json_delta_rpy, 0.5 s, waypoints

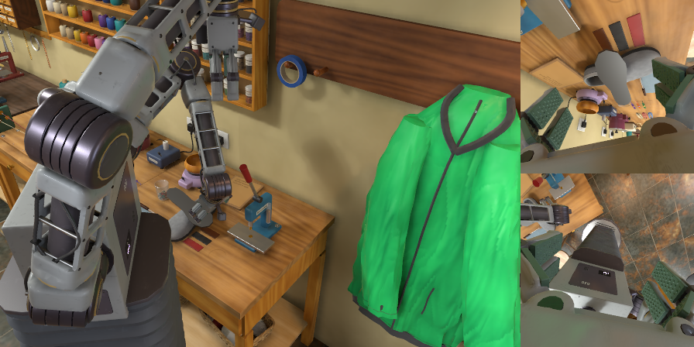R 353 15 1655, 0 0 -100, 0 -100 0, 112. L 300 361 1058, -14 56 -81, -80 -55 -25, 112. Camera 323 -795 2002, 11 81 -57, 99 -12 2

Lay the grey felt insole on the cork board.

{"right": {"position": {"x": -1.0, "y": 0.0, "z": 0.1}, "rotation": {"roll": 0.0, "pitch": -0.1, "yaw": 0.0}}, "left": {"position": {"x": -12.2, "y": 25.2, "z": -19.1}, "rotation": {"roll": 0.3, "pitch": -4.5, "yaw": 7.8}}}
